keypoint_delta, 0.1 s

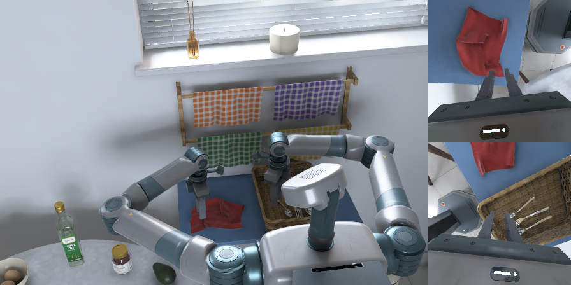R 178 1237 1336, 0 100 0, 49 0 87, 29. L -110 1273 1319, 0 100 0, 29 0 -96, 31. Base. Camera 1364, -3 58 81, 100 5 0

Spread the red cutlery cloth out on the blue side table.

R455508496508500497493500504 L484509496496500498504501500 B500500500
